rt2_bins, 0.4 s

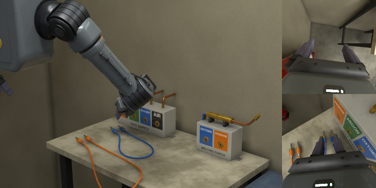R 561 -54 930, 35 60 -72, 86 -51 0, 32. L 418 550 984, 45 -20 -87, -25 -96 9, 94. Base. Camera -1042 -1231 1674, 79 53 -31, 55 -83 -2

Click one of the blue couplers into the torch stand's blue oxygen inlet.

0 140 133 92 128 128 126 167 128 128 128 128 128 128 0 128 128 128
